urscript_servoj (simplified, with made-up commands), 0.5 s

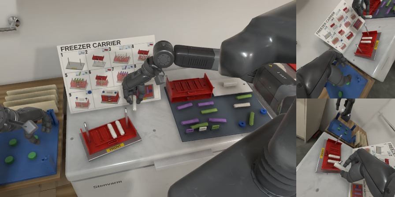R joints 78 34 -77 91 83 -59 -4, 515 -53 163, -1 0 -100, 51 86 -1, 4, tips 15 33 124, 16 58 125, 6 45 63, -10 42 56, -22 42 51. L joints 99 62 -102 93 107 -50 -22, 515 282 192, 0 0 -100, -68 73 0, 31, tips 15 -24 124, 23 -70 125, 6 -70 125, -10 -40 66, -21 -39 60. Torso joints 356. Base. Camera -43 246 782, 61 -39 -69, -54 -84 0
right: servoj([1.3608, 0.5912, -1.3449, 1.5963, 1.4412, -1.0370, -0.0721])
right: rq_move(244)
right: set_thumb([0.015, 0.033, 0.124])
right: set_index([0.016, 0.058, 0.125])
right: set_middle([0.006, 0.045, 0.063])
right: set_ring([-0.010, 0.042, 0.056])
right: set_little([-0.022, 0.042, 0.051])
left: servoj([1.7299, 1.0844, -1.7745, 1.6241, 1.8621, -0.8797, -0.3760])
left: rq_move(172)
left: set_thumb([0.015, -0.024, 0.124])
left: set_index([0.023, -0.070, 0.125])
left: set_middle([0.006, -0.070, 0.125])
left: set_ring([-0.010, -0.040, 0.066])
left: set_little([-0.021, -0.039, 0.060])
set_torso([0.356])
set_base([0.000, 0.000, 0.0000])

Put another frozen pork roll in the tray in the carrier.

right: servoj([1.3687, 0.1927, -1.2953, 1.1254, 1.6155, -1.1283, -0.5757])
right: rq_move(255)
right: set_thumb([0.016, 0.041, 0.122])
right: set_index([0.017, 0.051, 0.123])
right: set_middle([0.006, 0.044, 0.064])
right: set_ring([-0.011, 0.042, 0.057])
right: set_little([-0.021, 0.041, 0.052])
left: servoj([1.7308, 1.0851, -1.7744, 1.6262, 1.8616, -0.8798, -0.3742])
left: rq_move(171)
set_base([0.000, 0.000, 0.0002])
